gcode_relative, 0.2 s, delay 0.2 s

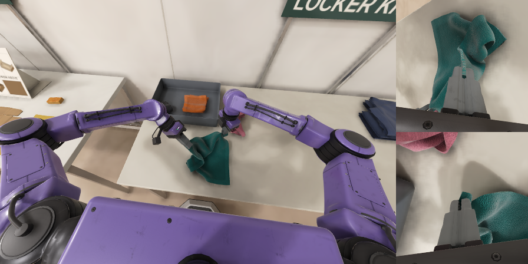R 502 -83 920, 0 0 -100, -82 -57 0, 2. L 390 86 944, -24 -62 -75, 31 68 -67, 3. Base. Head 7 57. Camera 119 9 1485, 54 7 -84, 12 -99 0

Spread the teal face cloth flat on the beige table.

T1 G91 G1 X-8.9 Y2.5 Z19.4 A0.0 B-0.1 C-2.0 S1.7
T2 G91 G1 X-1.3 Y7.9 Z15.2 A2.7 B-1.7 C-5.1 S0.0
